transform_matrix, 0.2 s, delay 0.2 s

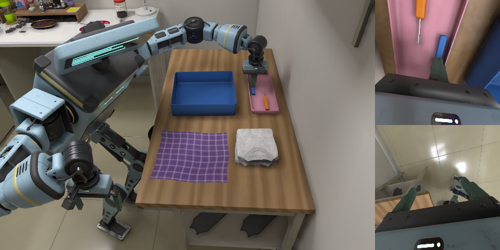R 391 -399 121, 1 0 -100, -94 -35 -1, 110. L 609 503 29, 0 0 -100, -94 -35 0, 0. Base. Camera 871 -722 874, -34 66 -67, 91 42 -5
right matrix: 0.353 -0.935 0.008 0.391 -0.935 -0.353 0.001 -0.399 0.002 -0.008 -1.000 0.121; gripper: 0.110
left matrix: 0.353 -0.936 0.000 0.609 -0.936 -0.353 -0.003 0.503 0.002 0.001 -1.000 0.029; gripper: 0.000
base: 0.000 0.000 0.000

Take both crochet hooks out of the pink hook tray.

right matrix: 0.353 -0.935 0.007 0.392 -0.935 -0.353 0.001 -0.399 0.002 -0.007 -1.000 0.120
left matrix: 0.352 -0.936 -0.002 0.621 -0.936 -0.352 -0.005 0.486 0.003 0.004 -1.000 0.026
